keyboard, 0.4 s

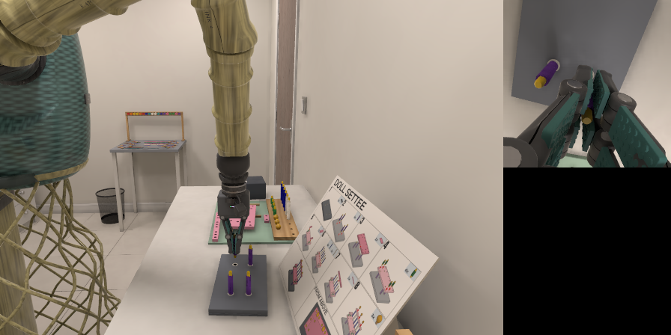R -44 416 801, 1 100 0, -100 1 3, 4. Base. Camera 493, 0 25 97, 100 0 0

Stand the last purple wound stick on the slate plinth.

> f12 s3 x3
